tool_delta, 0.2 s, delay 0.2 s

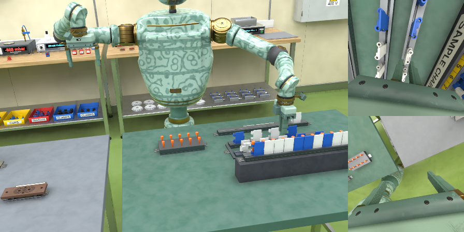R -405 351 1391, 0 100 0, -100 0 6, 110. L 421 639 1237, 0 100 0, 13 0 -99, 16. Camera 1590, -2 41 91, 100 6 0

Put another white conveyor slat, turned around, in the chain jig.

R500500500500500500500 L502500506500500500500
